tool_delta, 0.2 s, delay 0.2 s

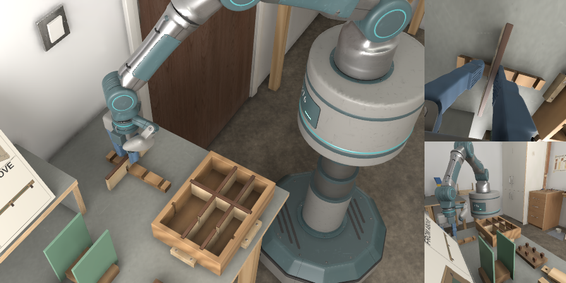R -215 1103 842, 0 100 0, 85 0 -53, 22. Base. Camera 1151, 0 78 63, 100 0 0

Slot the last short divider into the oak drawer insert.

R500499502500500500478 B500500500
